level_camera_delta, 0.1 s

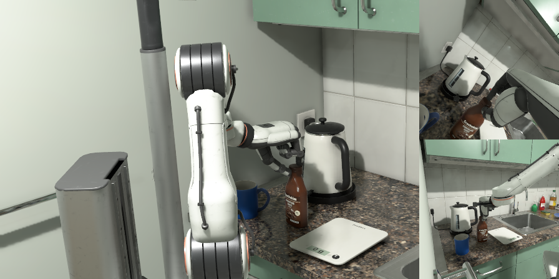R 176 615 1658, 40 89 23, 77 -46 43, 8, tips 21 49 175, 21 93 178, 9 64 89, -14 61 79, -31 59 72. Camera 793, -2 30 95, 100 8 0

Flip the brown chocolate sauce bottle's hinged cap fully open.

R500511498500500499492t503530488i506463486m500500500r500500500l501500500
